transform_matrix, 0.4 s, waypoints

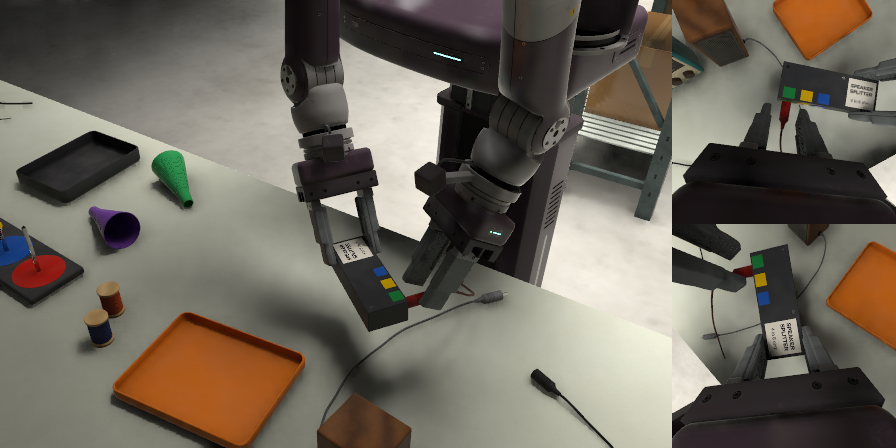R 349 91 112, 19 49 -85, 90 -43 -5, 49. L 350 212 125, 45 -18 -88, -43 -90 -4, 36. Camera 831 552 644, -57 -57 -59, -71 71 -1
right matrix: 0.391 0.900 0.191 0.349 0.756 -0.432 0.491 0.091 0.525 -0.047 -0.850 0.112; gripper: 0.049
left matrix: 0.786 -0.428 0.446 0.350 -0.392 -0.903 -0.175 0.212 0.478 -0.037 -0.878 0.125; gripper: 0.036

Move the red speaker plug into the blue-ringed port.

right matrix: 0.390 0.901 0.191 0.349 0.755 -0.432 0.493 0.091 0.527 -0.048 -0.849 0.112; gripper: 0.039
left matrix: 0.789 -0.428 0.441 0.354 -0.390 -0.903 -0.180 0.210 0.476 -0.030 -0.879 0.107
